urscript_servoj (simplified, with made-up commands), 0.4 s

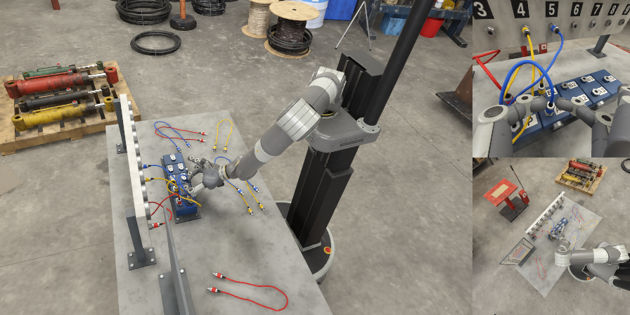R joints -43 74 -28 121 -155 54 -71, 620 -38 940, 76 -41 -51, -47 -88 1, 12, tips 0 -19 158, 30 120 161, 0 17 160, -30 120 161. Torso joints 968. Base. Camera 835 868 1989, -32 -65 -69, -93 37 8
servoj([-0.7590, 1.2836, -0.4884, 2.1197, -2.7006, 0.9419, -1.2447])
rq_move(234)
set_thumb([0.000, -0.019, 0.158])
set_index([0.030, 0.120, 0.161])
set_middle([0.000, 0.017, 0.160])
set_ring([-0.030, 0.120, 0.161])
set_torso([0.968])
set_base([0.000, 0.000, 0.0000])

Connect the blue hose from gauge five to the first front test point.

servoj([-0.7584, 1.2857, -0.4886, 2.1170, -2.6981, 0.9463, -1.2430])
rq_move(248)
set_thumb([0.000, -0.014, 0.158])
set_index([0.030, 0.124, 0.157])
set_middle([0.000, 0.013, 0.160])
set_ring([-0.030, 0.124, 0.157])
